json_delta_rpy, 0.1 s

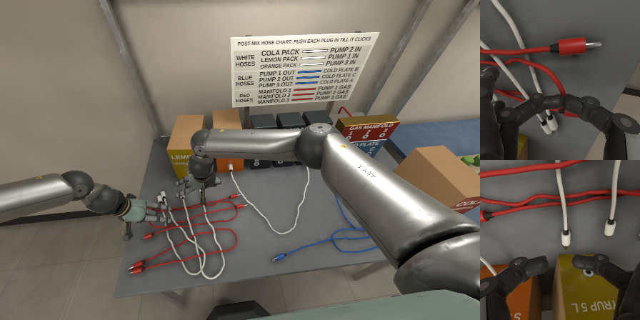R 590 79 87, 32 9 -94, -9 99 7, 25, tips 0 -22 129, 23 102 130, 0 21 130, -23 101 131. L 500 289 41, 17 -19 -97, 0 98 -20, 0, tips 0 12 131, 23 -78 145, 0 -3 133, -23 -78 145. Base. Camera 134 -7 741, 66 -9 -75, -13 -99 0

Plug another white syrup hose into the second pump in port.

{"right": {"position": {"x": 3.5, "y": 3.6, "z": -11.0}, "rotation": {"roll": -0.1, "pitch": 0.3, "yaw": -0.5}}}
